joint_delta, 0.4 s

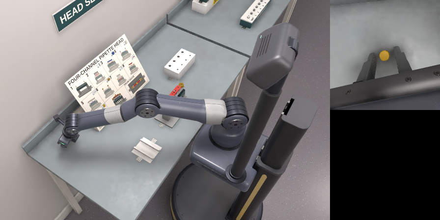R joints -36 81 24 -13 51 -152, 701 417 17, 43 10 -90, 24 -97 1, 37. Torso joints 549. Base. Camera -111 793 1262, 33 -51 -79, -84 -55 1

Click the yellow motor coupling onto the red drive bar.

R500502496500502499463 B500500500
